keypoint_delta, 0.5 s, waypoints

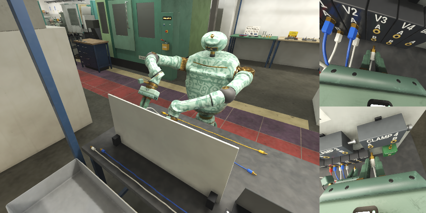R -102 462 738, -38 76 -52, -80 1 60, 15. L 10 633 655, -38 76 -52, -80 1 60, 15. Base. Camera 701, -1 52 86, 100 1 0

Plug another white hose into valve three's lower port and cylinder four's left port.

R499501501489501509512500492 L501501499512500491489500509 B500500500
